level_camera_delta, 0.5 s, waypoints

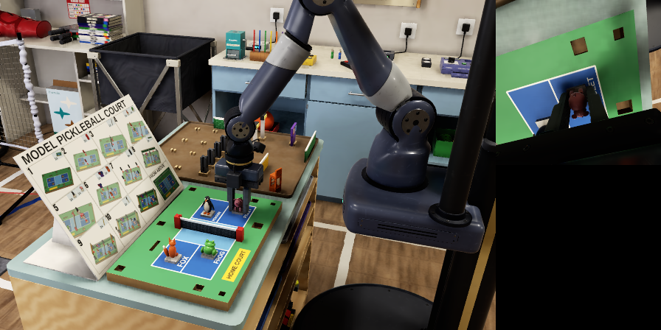R -15 619 1009, 0 100 -1, 95 0 -32, 27. Base. Camera 656, 1 44 90, 100 -1 0

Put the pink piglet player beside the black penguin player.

R500500500500500500511 B500500500
